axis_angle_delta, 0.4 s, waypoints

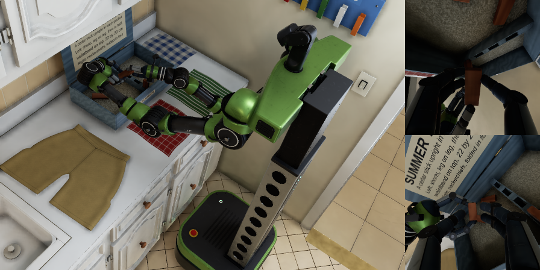R 697 65 186, 89 10 -45, -26 -70 -67, 26, tips 0 -21 145, 12 21 147, -12 22 146. L 736 97 151, -25 -68 -69, 77 -57 28, 25, tips 0 22 145, 12 -20 146, -12 -19 146. Base. Camera -259 1169 1539, 28 -58 -77, -79 -59 15

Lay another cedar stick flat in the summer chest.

right position: 0.3 0.2 -0.2; rotation: -0.51 0.53 -0.68 0.1; gripper: 2.0; thumb: 0.0 0.3 0.0; index: 0.0 -0.5 0.0; middle: 0.0 -0.4 0.0
left position: 0.0 0.0 0.0; gripper: 1.0; thumb: 0.0 -1.1 -0.4; index: 0.0 1.0 -0.3; middle: 0.0 0.8 -0.3
